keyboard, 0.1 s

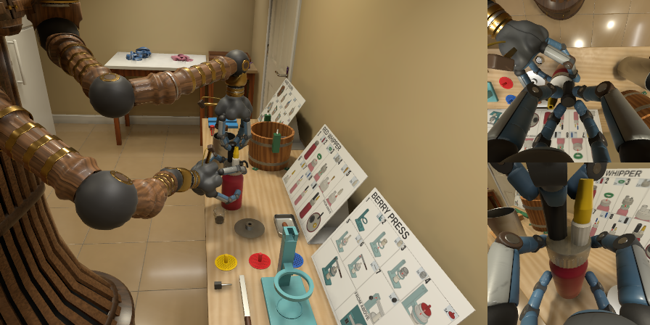R -7 656 1098, 66 33 68, 35 67 -66, 101, tips 0 -62 179, 60 2 178, 6 59 178, -58 -7 178. L -9 531 1124, 0 100 0, -78 0 63, 29, tips 0 23 178, 24 -5 178, -5 -25 178, -25 4 178. Base. Camera 783, 3 47 88, 100 -6 0

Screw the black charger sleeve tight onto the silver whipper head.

R> z17 thumb 0 -7 0 index 8 -1 1 middle -3 9 1 ring -9 3 1 L> z13 thumb 0 5 1 index 5 2 1 middle 2 -6 1 ring -6 -1 1
